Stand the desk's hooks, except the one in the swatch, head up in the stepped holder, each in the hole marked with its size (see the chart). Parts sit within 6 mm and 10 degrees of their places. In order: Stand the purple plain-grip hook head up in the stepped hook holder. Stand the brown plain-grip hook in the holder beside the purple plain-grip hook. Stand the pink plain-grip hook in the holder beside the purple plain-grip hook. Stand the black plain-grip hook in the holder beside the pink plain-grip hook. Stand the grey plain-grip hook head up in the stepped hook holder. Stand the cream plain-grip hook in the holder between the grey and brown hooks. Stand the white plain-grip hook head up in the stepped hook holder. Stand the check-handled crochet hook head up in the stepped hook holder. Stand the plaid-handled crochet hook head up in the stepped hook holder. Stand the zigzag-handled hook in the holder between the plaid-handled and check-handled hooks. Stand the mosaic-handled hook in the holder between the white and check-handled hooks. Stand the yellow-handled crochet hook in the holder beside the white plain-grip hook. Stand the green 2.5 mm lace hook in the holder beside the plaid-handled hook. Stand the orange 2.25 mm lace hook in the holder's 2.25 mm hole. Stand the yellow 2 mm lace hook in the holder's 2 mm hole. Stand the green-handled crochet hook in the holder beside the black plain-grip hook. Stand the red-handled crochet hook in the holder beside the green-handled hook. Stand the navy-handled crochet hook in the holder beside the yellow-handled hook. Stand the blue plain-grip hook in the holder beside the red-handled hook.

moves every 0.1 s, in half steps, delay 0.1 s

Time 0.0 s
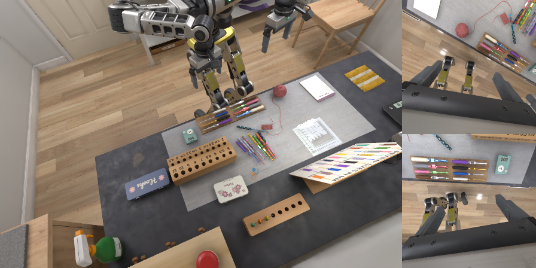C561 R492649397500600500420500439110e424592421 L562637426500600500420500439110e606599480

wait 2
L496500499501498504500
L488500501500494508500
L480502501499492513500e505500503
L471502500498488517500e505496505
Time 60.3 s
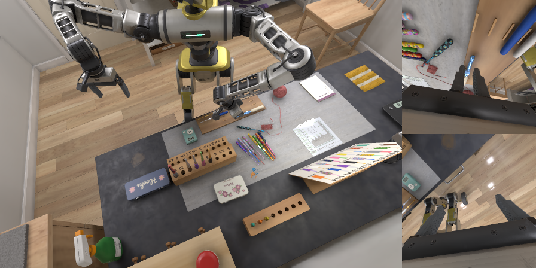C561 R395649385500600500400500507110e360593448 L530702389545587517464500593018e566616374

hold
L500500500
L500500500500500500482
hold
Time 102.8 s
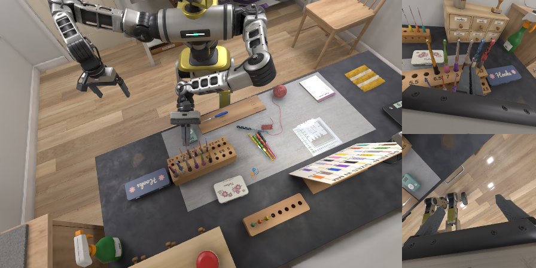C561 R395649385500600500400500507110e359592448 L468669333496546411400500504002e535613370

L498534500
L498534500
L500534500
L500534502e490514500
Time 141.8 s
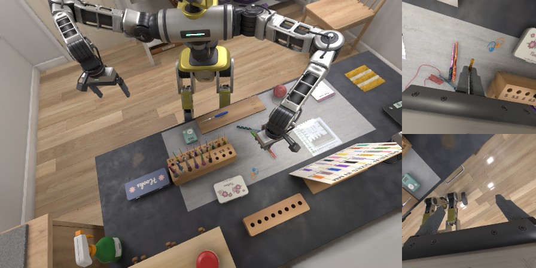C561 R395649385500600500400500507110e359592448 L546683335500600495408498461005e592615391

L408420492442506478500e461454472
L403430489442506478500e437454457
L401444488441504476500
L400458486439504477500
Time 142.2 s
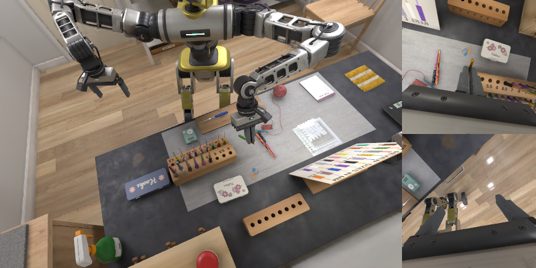C561 R395648385500600500400500507110e359592448 L527665333514587453406497466005e585605386

L403474481440504479500
L408488482442504480500e373504449
L422502483447504481500e376514461
L437510486455504484500
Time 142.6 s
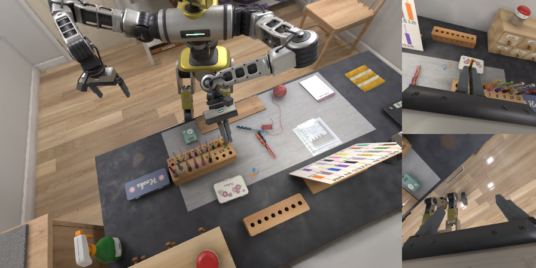C561 R395649385500600500400500507110e359592448 L506659329524556421405499469005e561603374

L465510492473502492500
L487504497489502498500
hold
hold
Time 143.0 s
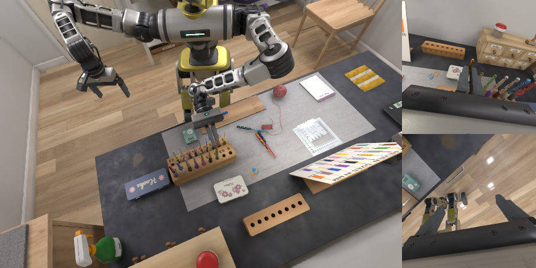C561 R395649385500600500400500507110e359592448 L498661328526536410404499471005e547607371

L502514500502500498500
L500528500
L500536500502500498500
L500534500
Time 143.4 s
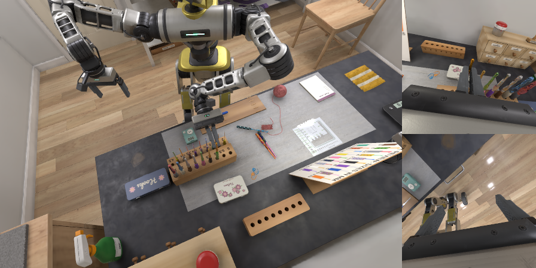C561 R395649385500600500400500507110e359592448 L498664327526536410404500472005e546609370

L500534500
L500534500e491516498
L500520500
L500506500
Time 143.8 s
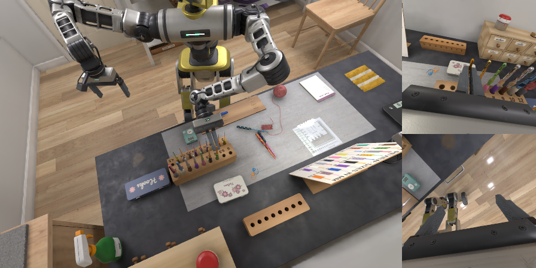C561 R395649385500600500400500507110e359592448 L498671327527536411404501472005e544613370

hold
hold
L500500500500500500500
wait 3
L500500500500500500510
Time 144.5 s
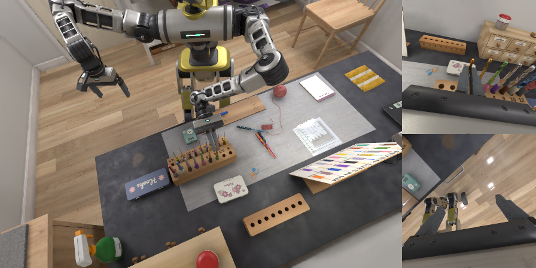C561 R395649385500600500400500507110e360593448 L498671327527535410404500472005e544613370

L500500500500500500508
hold
L497498513502500500500
L495494530506500501500
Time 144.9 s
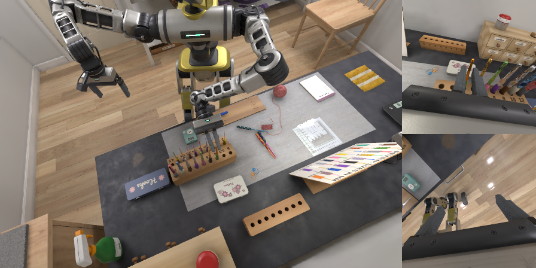C561 R395649385500600500400500507110e360593448 L498671327527535410404500472013e544613370

L511496532522496505500
L536504523539490510500
L558514513552486513500e577484515
L574522508558486513497e594484524
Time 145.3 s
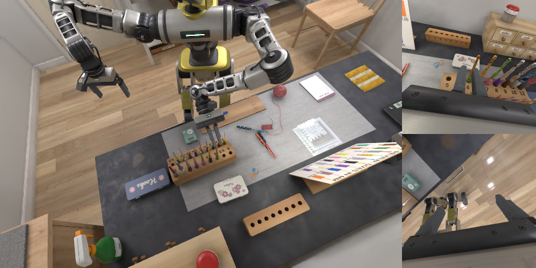C561 R395649385500600500400500507110e360593448 L500671333528549418405502469013e550612370

L589528502560486513500e604496532
L602534499560486513500e601504539
L608540496558486513500e587510540
L611542493558484513500
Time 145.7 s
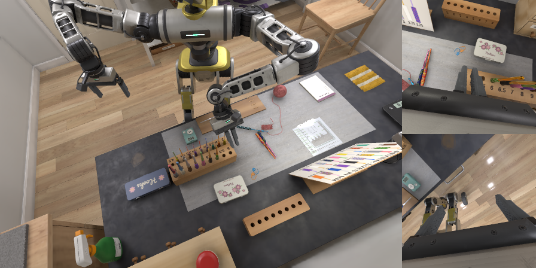C561 R395649385500600500400500507110e360592448 L519677334529582450408509461009e570611377

L611544493560484513500
L607546494560486513500
L597546494560488513500
L587546495558488513500
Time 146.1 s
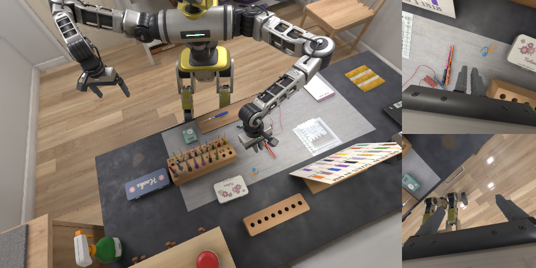C561 R395649385500600500400500507110e359593448 L542686332523597492412518456009e582616383

L569540497554488512500
L551532499547488510500
L531526501539490508500
L517524504530492505500
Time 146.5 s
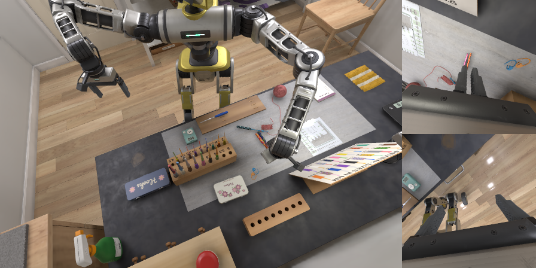C561 R395649385500600500400500507110e360593448 L557694332513594533414527457009e575624378

L509516504517496504500
L504508501
hold
hold
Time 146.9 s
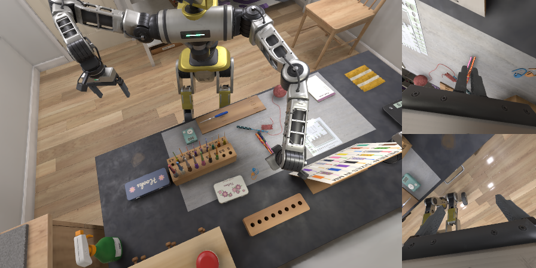C561 R395649385500600500400500507110e360593448 L559698332508588547414530459009e567630375

L496510509
L492520518500498500500
L490528521502498502500
L490528519502498502500e507508505
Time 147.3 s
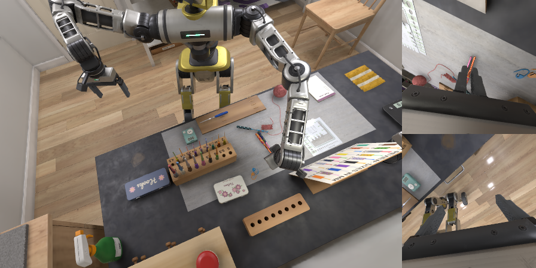C561 R395649385500600500400500507110e360593448 L559700334508588547414530458009e569631376

L490528519e510506506
L490526519e512506508
L490516510500506500500e502504502
L490506500500512502500e494500499
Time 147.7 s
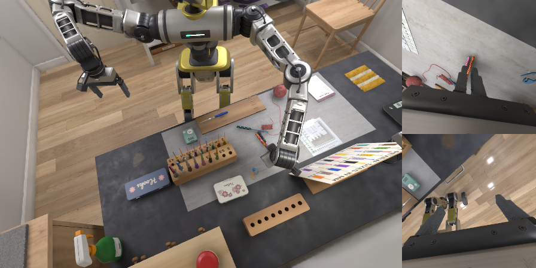C561 R395649385500600500400500507110e360593448 L557706338507588548414530458009e571632377

L488500494497514505500e498498500
L493502495496510509500e507498505
L498504498492506520500
L500504500488502529500
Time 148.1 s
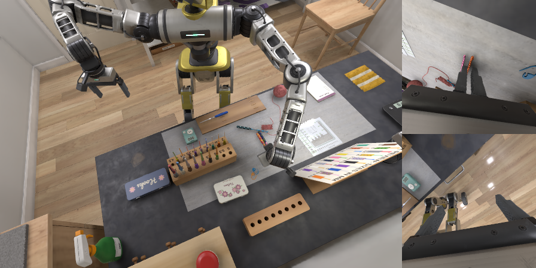C561 R395649385500600500400500507110e360593448 L555707338508589546410526465009e571632377

L502502500487500532500
L502502500488500529500
L500502500494500518500
L500500500497500507490
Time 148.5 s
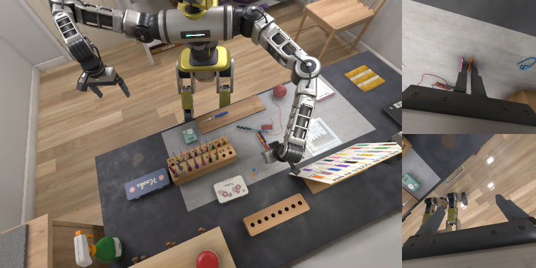C561 R395649385500600500400500507110e360593448 L555708338489592538407503464009e580633382

hold
hold
hold
L500496500
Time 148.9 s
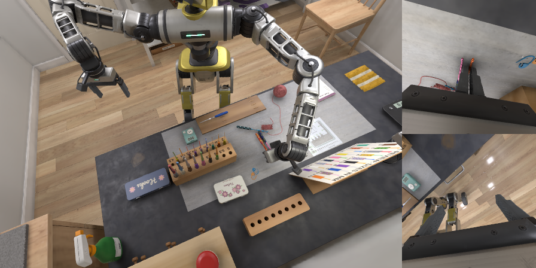C561 R395649385500600500400500507110e360593448 L555708338486592537407500464004e581633383

L500478500498500498500
L498456500491500498500
L492436500476502493500
L484422500459504489500e556442540
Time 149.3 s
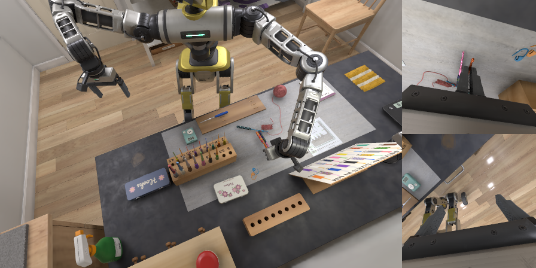C561 R395649385500600500400500507110e360593448 L554703338487593534407500464004e584630384

L467412497447506485500
L450406497443506484500
L435408494441506483500
L426414492439508483500
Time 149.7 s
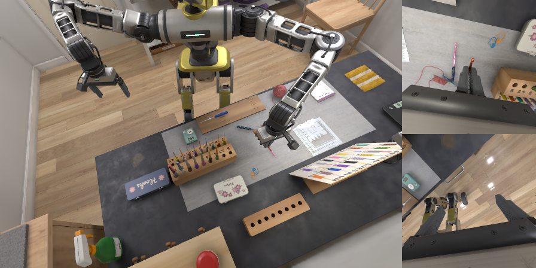C561 R395649385500600500400500507110e360592448 L546682337499600494405497469004e594619393

L418422490439508485500
L413432489439506485500e467470471
L411444487441506483500e449474454
L411454485439506483500e430482444
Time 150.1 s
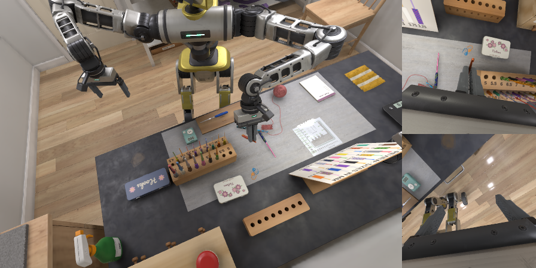C561 R395649385500600500400500507110e360593448 L529667335509586450403496475004e591612391

L412468485439506483500e421494440
L416482484439506485500e409506441
L427496484445506486500e406518448
L442506487452506488500e417524459
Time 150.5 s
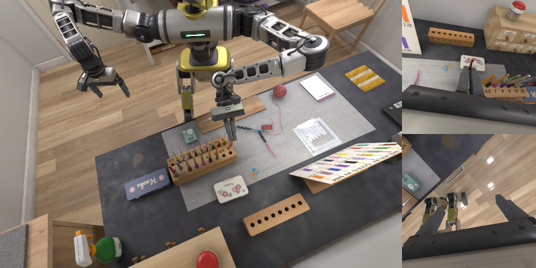C561 R395649385500600500400500507110e360593448 L511661332515556418402499481004e575610379

L467506491472504492500
L489502496489502498500
hold
hold
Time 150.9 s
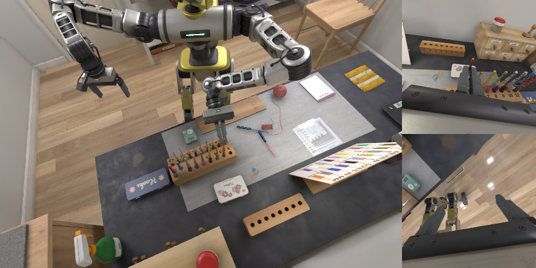C561 R395649385500600500400500507110e360592448 L505662330515540409401500483004e563614373

L500514500502500498500
L500526502502502498500
L500534502
L502534500
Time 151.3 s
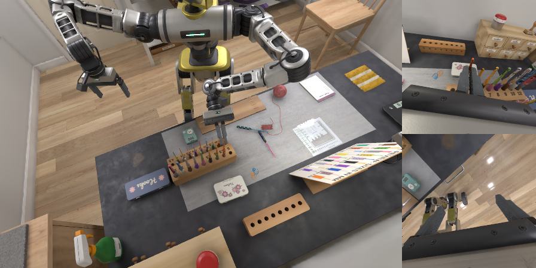C561 R395649385500600500400500507110e359592448 L505665331515540409401500484004e563615373

L500536500
L500532500
L500520500
L500508500
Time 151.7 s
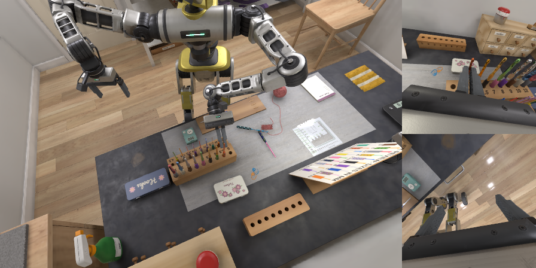C561 R395649385500600500400500507110e359592448 L505672331515540409401500484004e562620373

L500504500502500500500
hold
hold
L500500500500500500500
hold
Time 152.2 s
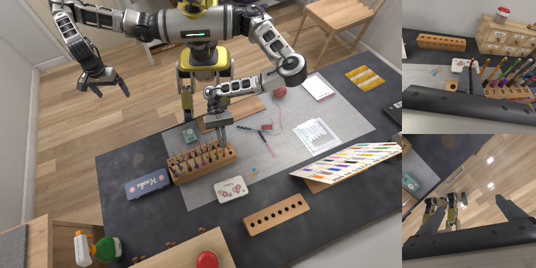C561 R395649385500600500400500507110e359592448 L505672330515540409401500484004e562621373

hold
hold
L500500500500500500510
L500500500500500500508
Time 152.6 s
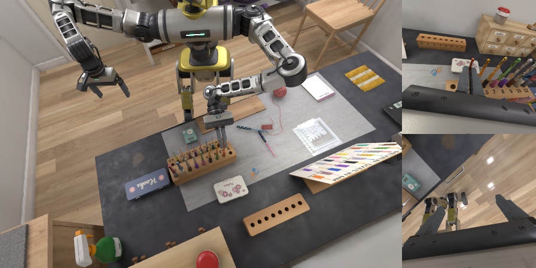C561 R395649385500600500400500507110e360592448 L505672330515540409401500484004e562621373

hold
L499496513502500500500
L498492529504500501500
L507492529520496506500
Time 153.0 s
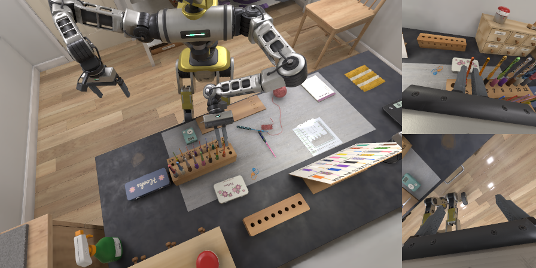C561 R395649385500600500400500507110e359592448 L504672332515540410401501484012e562621373

L520498518540494512500
L543506507553492517500e571474531
L560514503557492518500e584476543
L576520499560492519500e590486553
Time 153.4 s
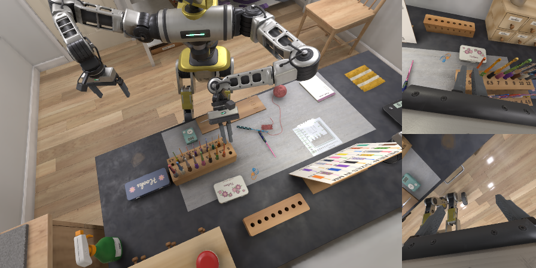C561 R395649385500600500400500507110e359592448 L511672336514566426402497479012e571618376

L587526497560492519500e583494557
L597532494560490519500
L601540493560490519500
L603544493560492519500
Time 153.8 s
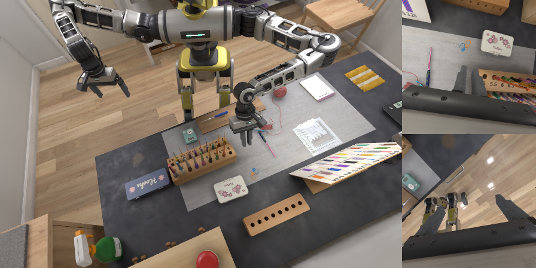C561 R395649385500600500400500507110e360593448 L530678335506592462405495471012e588616388

L603548493560492519500
L596548497557492518500
L588550498557492518500
L570546501555494516500
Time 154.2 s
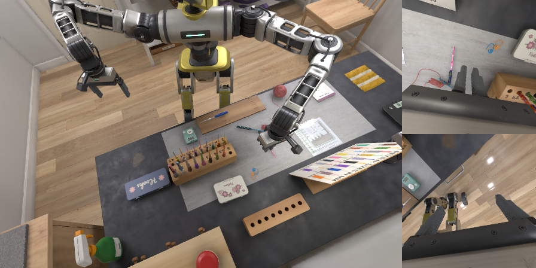C561 R395649385500600500400500507110e360593448 L551688333494600504407496463012e593621392

L552542503551494515500
L532538505542494513500
L518536508531496509500
L510524506515498505500
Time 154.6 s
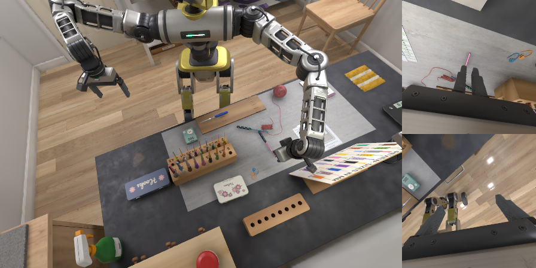C561 R395649385500600500400500507110e360593448 L560696334481591538409499458012e583628384

hold
L502500500
hold
L500500500
L497508507502502500500
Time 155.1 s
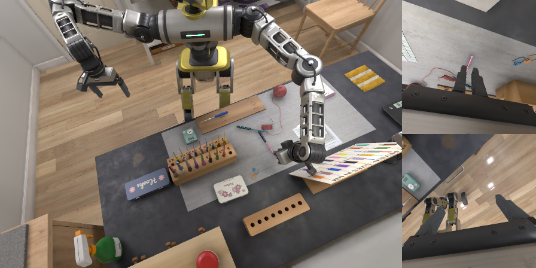C561 R395649385500600500400500507110e360593448 L561699335480589541410500457012e579631382

L493520514504504499500e495502497
L490528519504506501500
L490528519
L490530521
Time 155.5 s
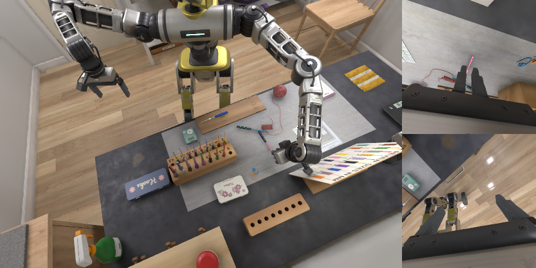C561 R395648385500600500400500507110e359592448 L560702337481588544408501460012e579632382

L492528518
L494518512
hold
hold
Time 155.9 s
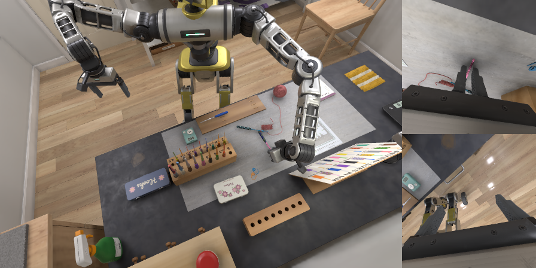C561 R395649385500600500400500507110e359592448 L558707341481588544408500460012e581634383

L500500500500502500488
hold
hold
hold
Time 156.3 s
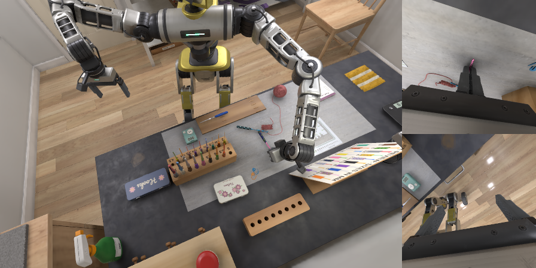C561 R395649385500600500400500507110e359592448 L558707341482588544408500461003e581634383

L500498500
L500480500
L498456500
L488428503489502498500
L477408505476504495500
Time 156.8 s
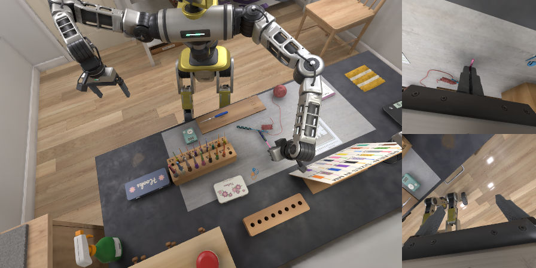C561 R395649385500600500400500507110e359592448 L558703341482588544408500461003e582632384

L457400508468506495500e552438539
L438402508464508494500
L422412510464510494500
L410420510464510494500
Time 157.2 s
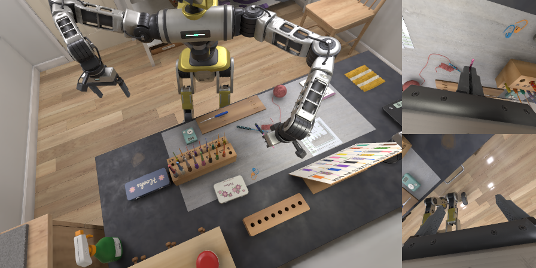C561 R395649385500600500400500507110e360593448 L550683342487596524406496465003e592620391

L401430508464510494500
L397436505464510496500
L392444504466508495500e460464468
L390450503466508495500e446460461
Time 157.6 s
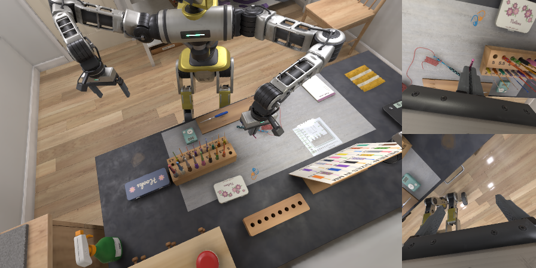C561 R395649385500600500400500507110e360592448 L529668344493600498404492474003e590614390

L385458500466508495500e433464456
L382464496466508495500e418468453
L381472492466508493500e405468454
L378476489466508493500e396472458
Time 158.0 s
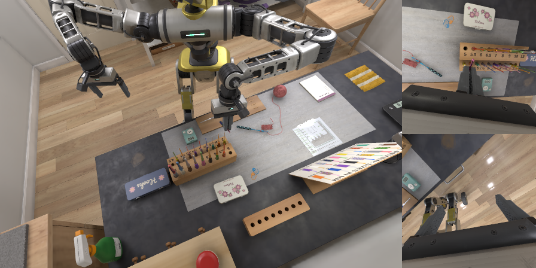C561 R395649385500600500400500507110e360592448 L505658344496596473402491482003e576606381

L380484484464508496500e390478466
L379490480462510494500e383484473
L379502474459510493500e381490482
L382512469457510493500e377504489
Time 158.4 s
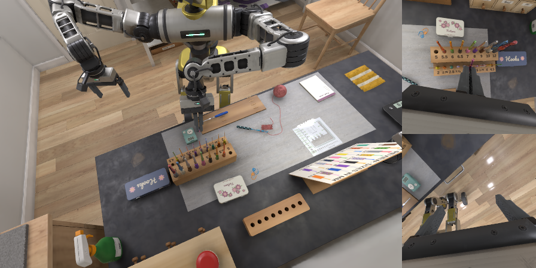C561 R395649385500600500400500507110e360592448 L479654341498586449401492490003e552601373

L390528459455512494500e380518497
L399544451451512493500e386532503
L424556447451512493500e409542506
L452562449455512494500e433554505
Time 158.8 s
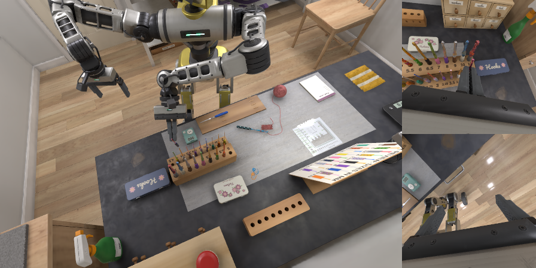C561 R395649385500600500400500507110e360592448 L458658334497569428400495499003e526604372

L479546464472508496500e466536504
Le488518501
L503504495498500498500
hold
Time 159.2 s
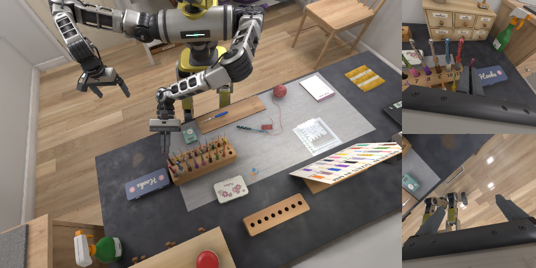C561 R395649385500600500400500507110e360592448 L448669326494548412400499506003e517611373

hold
hold
hold
L502500500
L504502499
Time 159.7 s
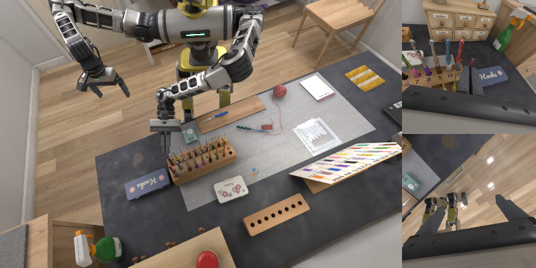C561 R395649385500600500400500507110e360592448 L449669326494548412400499506003e517611373

hold
hold
hold
L498512500
L496526501502500498500
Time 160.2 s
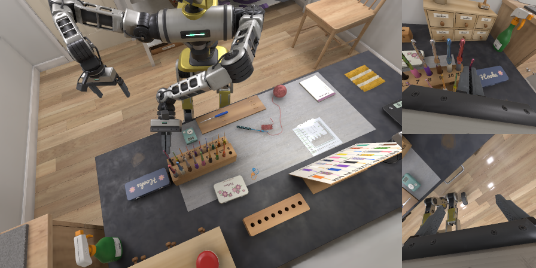C561 R395649385500600500400500507110e359592448 L449669326494548412400499506003e517611373

L496534501
L498534500
L500534502
L500530500
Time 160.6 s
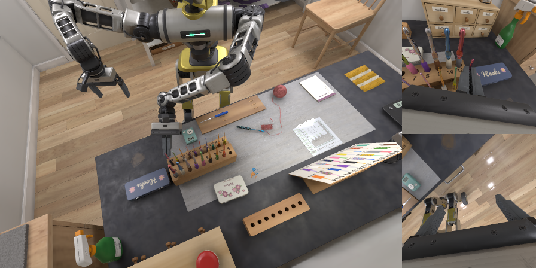C561 R395649385500600500400500507110e359592448 L449675326495548413400501506003e516616373

L500520500
hold
hold
L500502500500500500510
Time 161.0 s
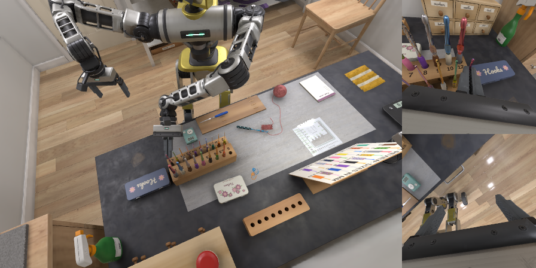C561 R395649385500600500400500507110e359592448 L449679326495548412400500506003e515618373

hold
L500502500
hold
L500494508502500500500
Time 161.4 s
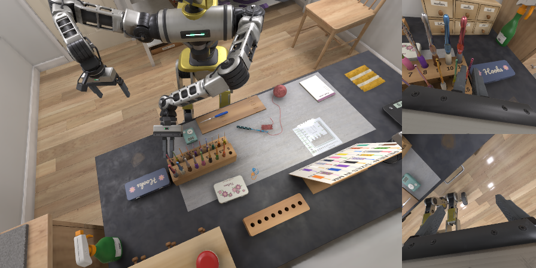C561 R395649385500600500400500507110e360592448 L449679326495548412400500506013e515619373

L501486524502502500500
L507482541511508493500
L512482553529518481500
L520486559540526470500
